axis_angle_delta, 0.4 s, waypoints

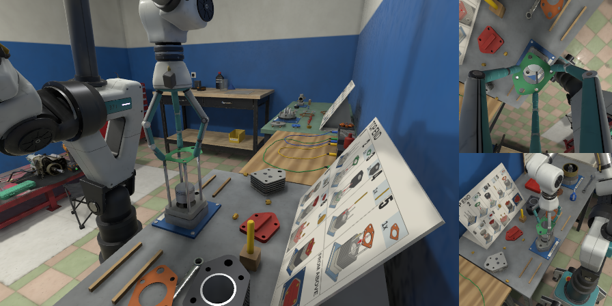R 291 -13 195, 0 0 -100, -100 -5 0, 76, tips 0 -44 198, 39 22 199, -39 22 199. Camera 611 -451 392, -37 86 -36, 92 39 -2

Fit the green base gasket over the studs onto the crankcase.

position: -0.1 -0.1 -0.2; rotation: -0.58 0.45 0.67 1.5; gripper: 6.2; thumb: 0.0 0.9 -0.1; index: -1.3 -0.7 -0.2; middle: 1.3 -0.7 -0.2
